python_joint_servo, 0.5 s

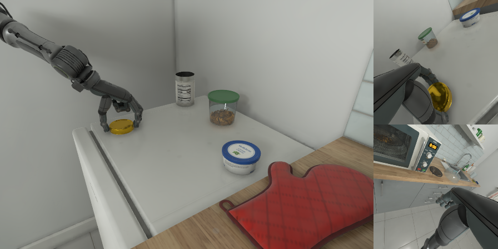R joints 28 46 96 43 -84 12, 687 -495 242, 0 0 -100, 100 0 0, 114, tips 18 -13 147, 25 124 148, 5 125 149, -15 125 145, -33 123 122. L joints -36 55 117 12 -50 64, 291 614 17, 1 1 -100, -83 -56 -1, 80, tips 18 -5 148, 28 -102 149, 8 -103 149, -12 -48 78, -25 -46 70. Torso joints 883. Camera 661 -26 391, -19 86 -47, 98 22 -1
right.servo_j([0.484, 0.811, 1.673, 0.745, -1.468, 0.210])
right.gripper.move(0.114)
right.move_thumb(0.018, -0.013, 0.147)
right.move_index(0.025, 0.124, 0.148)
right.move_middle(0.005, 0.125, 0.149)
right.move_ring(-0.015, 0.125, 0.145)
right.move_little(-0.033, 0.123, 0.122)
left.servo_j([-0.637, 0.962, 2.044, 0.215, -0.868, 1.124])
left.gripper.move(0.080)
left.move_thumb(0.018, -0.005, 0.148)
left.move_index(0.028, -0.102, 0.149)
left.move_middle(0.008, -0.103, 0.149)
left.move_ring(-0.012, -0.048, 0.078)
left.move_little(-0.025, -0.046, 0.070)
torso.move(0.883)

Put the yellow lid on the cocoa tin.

left.servo_j([-0.660, 1.064, 2.085, 0.239, -0.877, 1.213])
left.gripper.move(0.063)
left.move_thumb(0.019, -0.031, 0.147)
left.move_index(0.027, -0.089, 0.149)
left.move_middle(0.008, -0.092, 0.148)
left.move_ring(-0.012, -0.048, 0.072)
left.move_little(-0.024, -0.048, 0.065)
